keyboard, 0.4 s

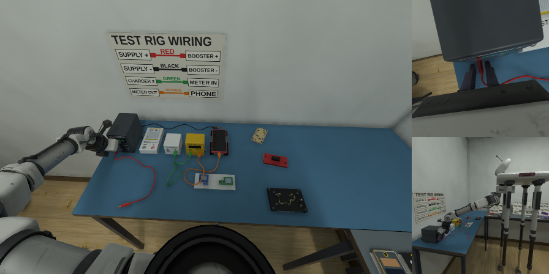R -410 620 488, 1 89 45, 100 0 -4, 21. Base. Camera 666, 0 74 68, 100 0 0

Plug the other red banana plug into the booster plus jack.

> d1 r15 s7 k1 e1 x1
